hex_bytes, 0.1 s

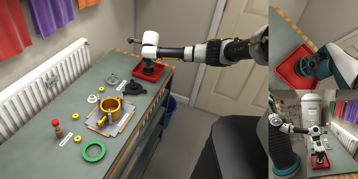R 93 659 953, 0 100 0, 24 0 97, 13, tips 15 27 124, 15 66 125, 6 44 65, -10 41 58, -21 40 53. Base. Camera 756, 1 67 74, 100 -2 0

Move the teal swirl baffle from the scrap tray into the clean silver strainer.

8A778D7DA7FE802739FFF80280C80380080080080080080080180A7EE7FD8067EE800800800
